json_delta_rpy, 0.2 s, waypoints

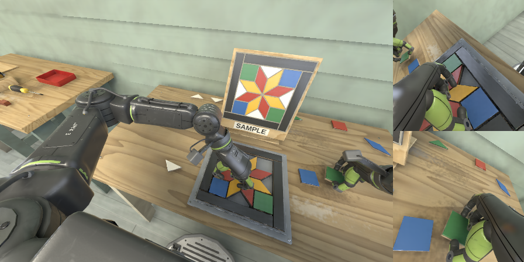R 450 -324 20, 4 12 -99, 96 -27 0, 29, tips 16 17 108, 16 77 108, 7 44 64, -10 41 57, -21 40 52. L 315 -8 32, -9 3 -100, 16 99 1, 25, tips 16 -19 107, 17 -74 108, 7 -44 68, -10 -41 61, -22 -40 55. Base. Camera 97 24 475, 64 23 -73, 33 -94 0

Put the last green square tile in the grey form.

{"right": {"position": {"x": -2.0, "y": 28.1, "z": 8.7}, "rotation": {"roll": 0.0, "pitch": 0.1, "yaw": 8.6}, "grip": 0.15, "thumb": {"thumb_x": 0.5, "thumb_y": 15.3, "thumb_z": -4.2}, "index": {"index_x": 2.0, "index_y": -14.4, "index_z": -5.5}, "middle": {"middle_x": 0.0, "middle_y": 0.5, "middle_z": -1.0}, "ring": {"ring_x": -1.0, "ring_y": 0.9, "ring_z": -0.8}, "little": {"little_x": 0.2, "little_y": 0.5, "little_z": -0.5}}, "left": {"position": {"x": -0.5, "y": 32.9, "z": 6.3}, "rotation": {"roll": -0.4, "pitch": -1.9, "yaw": -15.0}, "thumb": {"thumb_x": -0.1, "thumb_y": 0.1, "thumb_z": 0.0}, "index": {"index_x": 0.0, "index_y": -0.4, "index_z": -0.1}, "middle": {"middle_x": 0.0, "middle_y": 0.0, "middle_z": 5.4}, "ring": {"ring_x": -0.1, "ring_y": 0.0, "ring_z": 2.0}, "little": {"little_x": 0.4, "little_y": -0.2, "little_z": 1.8}}, "base": {"forward": 0.0, "left": 0.1, "turn_left": 0.0}}
